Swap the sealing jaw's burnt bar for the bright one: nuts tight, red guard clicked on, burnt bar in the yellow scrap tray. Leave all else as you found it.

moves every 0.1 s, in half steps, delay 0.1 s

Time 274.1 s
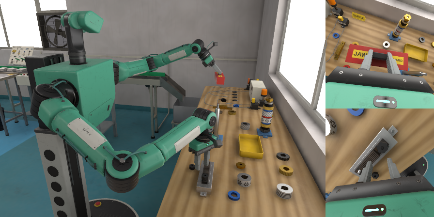C520 R541640456500600500410500455039e469602398 L592575614568573492488500401035e479567661

R506498467500586500500e498490490
R506500476500572500500
R500506485500556500500
R499508494500544500500
R497512497500540500500
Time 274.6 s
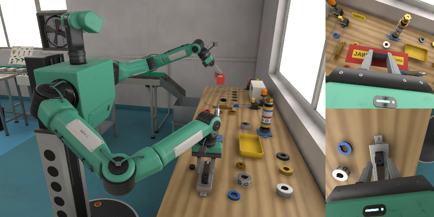C520 R543641450500600500403500523039e468603397 L592575614568573492488500401035e479567661

R498512499500538500500
R498512499500536500500
R498510499500532500500
R498506499500520500500
hold
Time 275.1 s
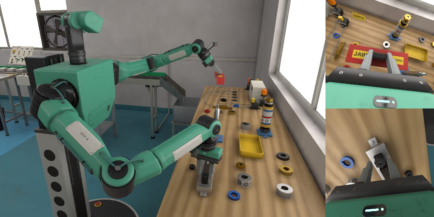C520 R543645450499600500416500554039e467606398 L592575614568573492488500401035e479567661

hold
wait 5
R496498501
R497498503501500498461
hold
R498500499500500500500
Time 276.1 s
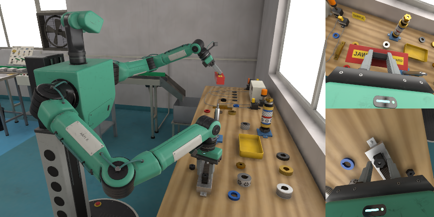C520 R543645450501600500417500555028e467606398 L592575614568573492488500401035e479567661

hold
R496500499500492500500
R496500499500454500500
R496498501500414500500
R496498501500396500500
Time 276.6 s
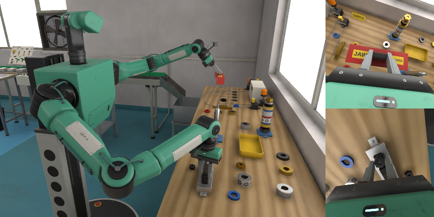C520 R543645450500600500406500534027e467604397 L592575614568573492488500401035e479567661

R496498501500392500500
R496498501498392500500
R496498501498392500500
R496498501500392500500
R496498501500392500500
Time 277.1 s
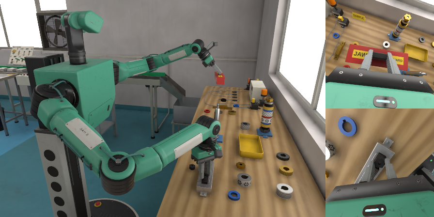C520 R543645450500600500421500438027e468598395 L592575614568573492488500401035e479567661

R496498501500392500500
R496498501500392500500
R496498501500392500500
R496498501500392500500
R496498501498392500500
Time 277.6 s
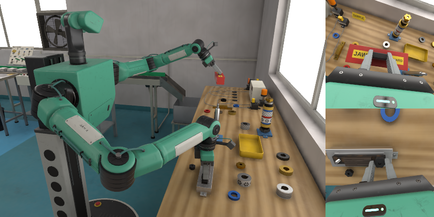C520 R543645450500600500512500401027e469593393 L592575614568573492488500401035e479567661

R498498500498394500500
R498498500500394500500
R498498500500392500500
R498498500500392500500
R498498500500392498500
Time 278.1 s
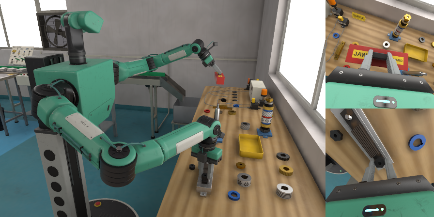C520 R543645450500600500591500458027e470589392 L592575614568573492488500401035e479567661

R498498500500392498500
R498498500500394498500
R498498500500394498500
R498498500500394498500
R498498500500394498500
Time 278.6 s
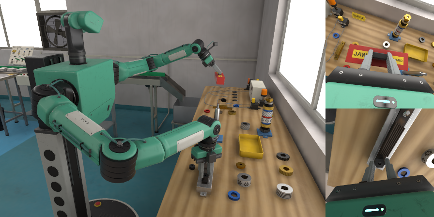C520 R543645450500600500583500555027e470585392 L592575614568573492488500401035e479567661

R498498500500394500500
R498498500500394500500
R498498500500394500500
R498496500500392500500
R498496500500400500500
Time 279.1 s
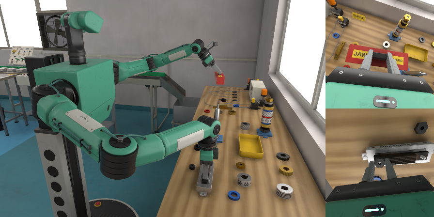C520 R543645450500600500497500600027e470583391 L592575614568573492488500401035e479567661

R498498500500440500500
R498498500500480500500
hold
hold
R498498500500522500510
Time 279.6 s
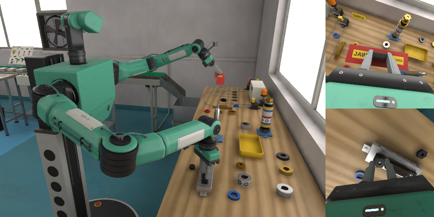C520 R543645450500600500460500592027e471582391 L592575614568573492488500401035e479567661

R498498500500548500500
R498498500500574500500
R497498497500594500500
R497500497502602500500
R497500497501602498500
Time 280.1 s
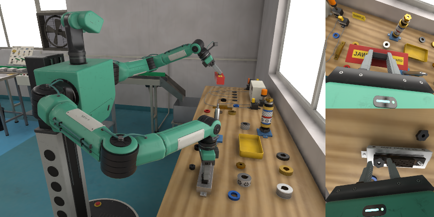C520 R543645450499600500521500598037e470584391 L592575614568573492488500401035e479567661

R498498499500602500500
R498498499500602500500
R498500499500602500500
R498500499502602500500
R498498499502602500500
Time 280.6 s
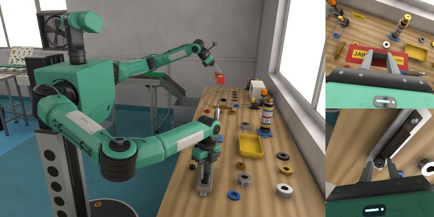C520 R543645450500600500593500537037e470587392 L592575614568573492488500401035e479567661

R498498499500602500500
R498500499500604500500
R498500499500604500500
R498498499500602500500
R498498499502602500500
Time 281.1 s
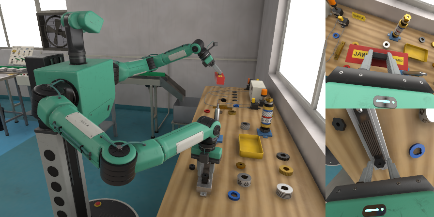C520 R543645450500600500582500442037e469590392 L592575614568573492488500401035e479567661

R496498499502602500500
R498498499500602500500
R498498499500602500500
R498498500500602500500
R498500499500602500500
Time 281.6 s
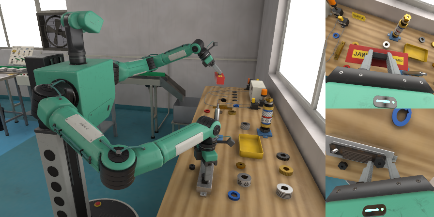C520 R543645450500600500498500400037e469594393 L592575614568573492488500401035e479567661

R498500499500602500500e499524511
R496498499500602500500
R498498499500602500500
R498498499500604500500
R498498499500604500500
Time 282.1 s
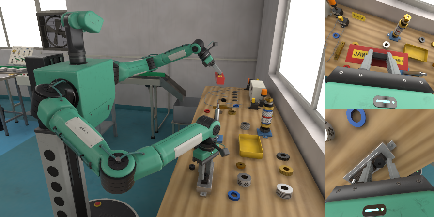C520 R543645450500600500416500446037e468600395 L592575614568573492488500401035e479567661

R498498499500602500500
R498500499500602500500
R498500499502602500500
R498498499502594500463
R498498499500558500500
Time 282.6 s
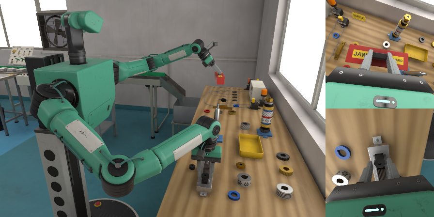C520 R543645450500600500408500540037e467605397 L592575614568573492488500401035e479567661

R496500499500512500500
R498498499500458500500
R498498499500414500500
R498498499500396500500
R498498499500394498500
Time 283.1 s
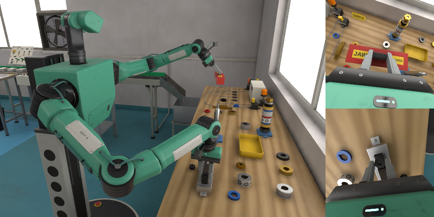C520 R543645450500600500401500514027e467602396 L592575614568573492488500401035e479567661

R496498499500394498500
R496498499500394498500
R496498499500394498500
R496498499500394498500
R496498499500394500500
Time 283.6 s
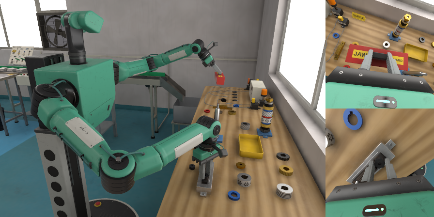C520 R543645450500600500436500423027e468597394 L592575614568573492488500401035e479567661

R496498499500392500500
R496498499500392500500
R496498499500394500500
R496498499500394500500
R496498499498394499500
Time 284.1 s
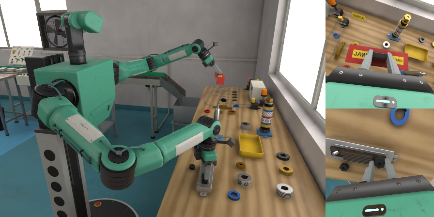C520 R543645450500600500532501405027e469592393 L592575614568573492488500401035e479567661

R498498499498394499500
R498498499498394499500
R498498499500394498500
R498498499500394498500
R498498499500392498500
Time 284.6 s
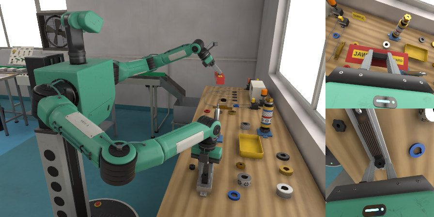C520 R543645450500600500597500477027e470588392 L592575614568573492488500401035e479567661

R498498499500392498500
R498498499500394498500
R498498499500394498500
R498498499500394498500
R498498499500394498500
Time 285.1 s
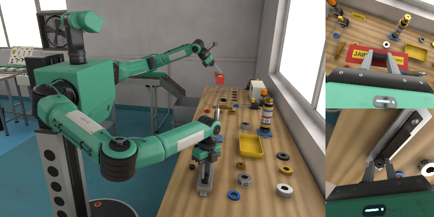C520 R543645450500600500570500571027e470585391 L592575614568573492488500401035e479567661

R498498499500394498500
R498496499500394500500
R498496499500394500500
R498496499500400500500
R498496499500438498500
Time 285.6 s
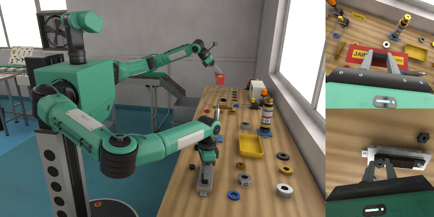C520 R543645450500600500477500597027e470582391 L592575614568573492488500401035e479567661

hold
R498498499500498500500
hold
R498498499500504500510
R498498499500522500500
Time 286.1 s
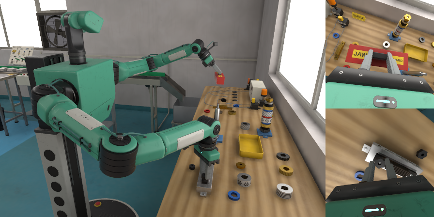C520 R543645450500600500461500592029e470582391 L592575614568573492488500401035e479567661

R498498499500544500500
R498498499500572500500
R498498499500592500500
R498500499500600500500
R498500499500602500500
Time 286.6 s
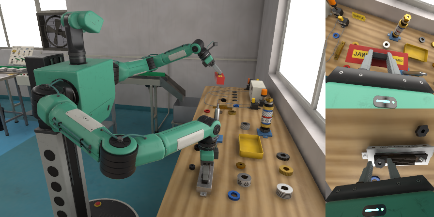C520 R543645450500600500530500595037e470584391 L592575614568573492488500401035e479567661

R498498499502602500500
R498500500502602500500
R498500499500604500500
R498498499500604500500
R498498499500602500500
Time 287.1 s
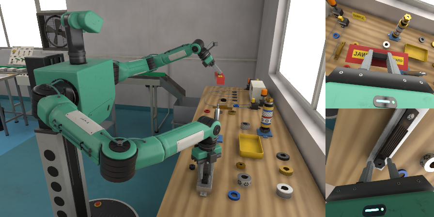C520 R543645450500600500596500527037e470587392 L592575614568573492488500401035e479567661

R496500499500602500500
R498500499502602500500
R498498499502602500500
R498498499500602500500
R498498500500602500500
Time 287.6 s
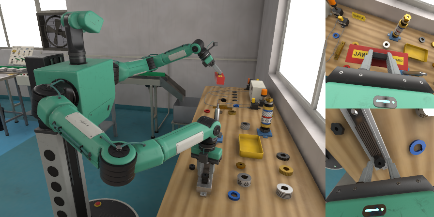C520 R543645450500600500576500435037e469590392 L592575614568573492488500401035e479567661

R498500500500602500500
R498498499500602500500
R498498499500602500500
R496498499500604500500
R498498499500604500500
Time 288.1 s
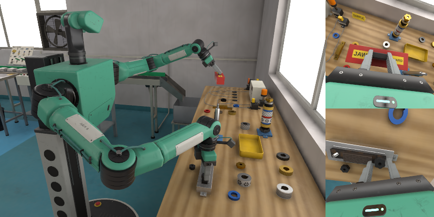C520 R543645450500600500488500401037e469594393 L592575614568573492488500401035e479567661

R498498499500602500500
R498500499500602500500e499526511
R498500499500602500500
R498498499500602500500
R498498499500602500500
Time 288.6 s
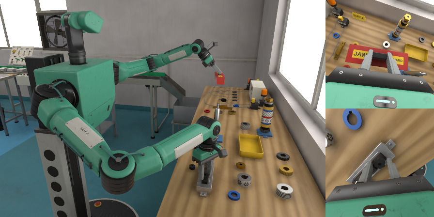C520 R543645450500600500411500455037e468600395 L592575614568573492488500401035e479567661

R496498499500602500500
R496500499500602500500
R498498499500602500500
R498498499500596500463
R498498499500558500500
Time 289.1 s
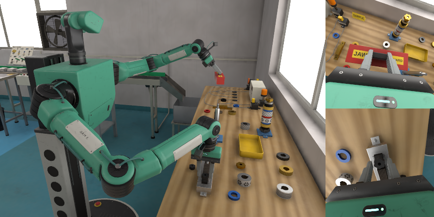C520 R543645450500600500412500547029e467605398 L592575614568573492488500401035e479567661

R498498499500510500500
R498498499500458500500
R498498499500416500500
R498498499500398500500
R498498499500394500500
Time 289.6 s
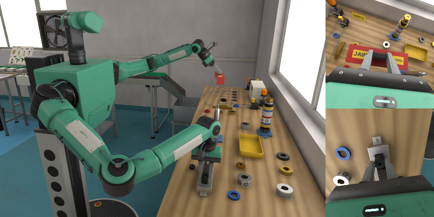C520 R543645450500600500400500504027e468602396 L592575614568573492488500401035e479567661

R496498499500394500500
R496498499500394498500
R496498499500394500500
R496498499500394500500
R496498499500392500500
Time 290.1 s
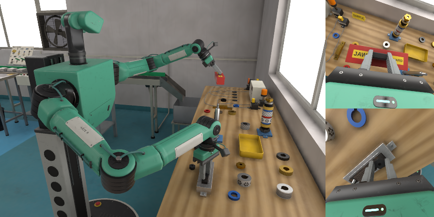C520 R543645450500600500444500417027e468597394 L592575614568573492488500401035e479567661

R496498499500392500500
R496498499500394500500
R496498499500394500500
R496498499500394500500
R496498499500394498500
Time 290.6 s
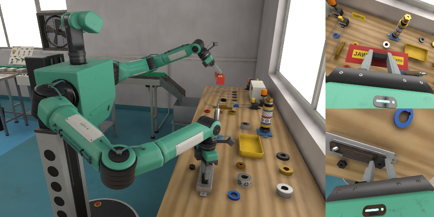C520 R543645450500600500541500409027e469592393 L592575614568573492488500401035e479567661

R496498499500394498500
R496498499498394500500
R498498499498394500500
R498498499498394499500
R498498499500394498500
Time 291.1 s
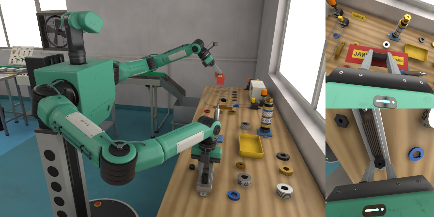C520 R543645450500600500599500487027e470588392 L592575614568573492488500401035e479567661

R498498499500394498500
R498498499500394498500
R498498499500392498500
R498498499500392498500
R498498499500394498500
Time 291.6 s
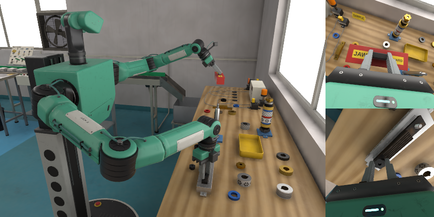C520 R543645450500600500563500578027e470585391 L592575614568573492488500401035e479567661

R498496499500394498500
R498496499500394500500
R498496499500394500500
R498496499500402498500
R498496499500438498500
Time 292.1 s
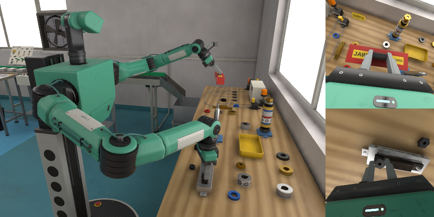C520 R543645450500600500469500595027e470582391 L592575614568573492488500401035e479567661

hold
hold
R498498499500500500500
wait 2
R498498500500522500510
R498498500500546500500
